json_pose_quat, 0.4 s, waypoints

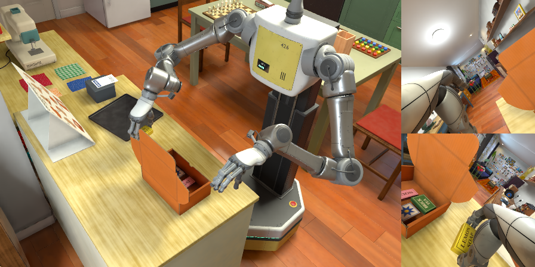R 645 -223 121, 0 -1 -100, 98 18 0, 63, tips 12 10 134, 26 89 135, 7 89 135, -11 47 60. L 667 262 242, 61 0 -79, -79 2 -61, 104, tips 9 10 133, 24 -110 136, 7 -112 135, -11 -113 131. Camera 1231 710 1096, -52 -53 -67, -74 68 4
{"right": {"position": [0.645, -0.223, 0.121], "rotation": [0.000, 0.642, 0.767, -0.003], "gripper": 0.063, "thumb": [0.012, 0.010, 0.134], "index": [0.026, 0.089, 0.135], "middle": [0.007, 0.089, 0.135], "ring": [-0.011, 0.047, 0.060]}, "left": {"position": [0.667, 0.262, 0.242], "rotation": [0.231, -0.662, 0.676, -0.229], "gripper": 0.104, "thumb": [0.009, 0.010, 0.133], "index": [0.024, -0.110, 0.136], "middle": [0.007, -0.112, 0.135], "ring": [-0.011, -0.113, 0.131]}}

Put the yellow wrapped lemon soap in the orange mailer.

{"right": {"position": [0.653, -0.068, 0.123], "rotation": [0.002, 0.678, 0.735, -0.004], "gripper": 0.048, "thumb": [0.012, 0.028, 0.132], "index": [0.025, 0.081, 0.135], "middle": [0.007, 0.079, 0.134]}, "left": {"rotation": [0.230, -0.661, 0.676, -0.230], "thumb": [0.009, 0.009, 0.133], "index": [0.024, -0.112, 0.135], "middle": [0.006, -0.113, 0.136]}}
